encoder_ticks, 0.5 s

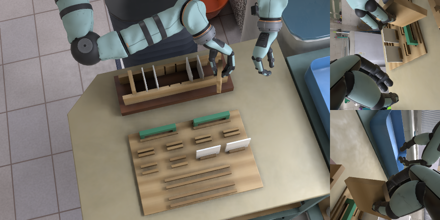R joints 74 15 -72 105 50 -92 48, 438 128 156, 54 -19 -82, 33 95 0, 7, tips 13 29 105, 18 49 105, 2 48 104. L joints 63 86 -72 133 47 -56 42, 465 264 167, 41 34 -85, -64 77 0, 12, tips 13 -27 105, 17 -51 105, 4 -52 105. Torso joints 255. Base. Camera 974 -102 1232, -39 4 -92, 22 97 -5
2888,2220,1234,3241,2615,1002,2591,7,13,29,105,18,49,105,2,48,104,2761,3030,1229,3562,2582,1413,2528,12,13,-27,105,17,-51,105,4,-52,105,255,0,0,2048

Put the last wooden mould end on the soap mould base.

2876,2274,1186,3367,2602,1125,2463,0,13,43,100,18,43,103,3,42,101,2760,3030,1228,3561,2581,1414,2528,13,12,-27,105,17,-51,105,4,-52,105,255,0,0,2048
